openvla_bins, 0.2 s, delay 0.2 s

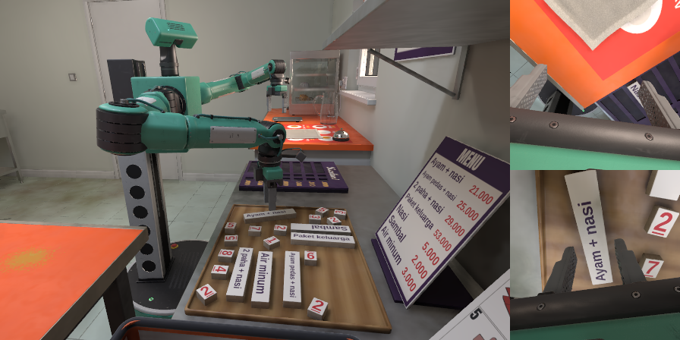R 45 98 851, 2 95 32, 20 31 -93, 46. L 112 -313 1466, 1 95 31, 58 25 -78, 110. Base. Camera 424, -2 -95 -32

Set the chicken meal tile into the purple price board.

128 128 128 128 128 128 107 128 128 128 128 128 128 255 128 128 128
